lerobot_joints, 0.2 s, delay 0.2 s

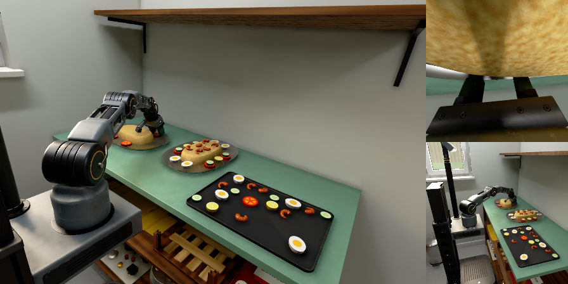R joints -33 68 40 -14 50 33, 669 360 25, 42 5 -91, -13 99 0, 49. Torso joints 471. Base. Camera -196 -584 495, 78 51 -38, 57 -82 8
{"j1.pos": -33.4, "j2.pos": 68.4, "j3.pos": 40.0, "j4.pos": -14.1, "j5.pos": 49.7, "j6.pos": 32.7, "grip.pos": 52, "t1.pos": 471.0, "forward.pos": 0.0, "left.pos": 0.0, "turn_left.pos": 0.0}

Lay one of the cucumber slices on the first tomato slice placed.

{"j1.pos": -33.4, "j2.pos": 68.3, "j3.pos": 40.1, "j4.pos": -14.1, "j5.pos": 49.6, "j6.pos": 32.7, "grip.pos": 65, "t1.pos": 470.9, "forward.pos": 0.0, "left.pos": 0.0, "turn_left.pos": 0.0}
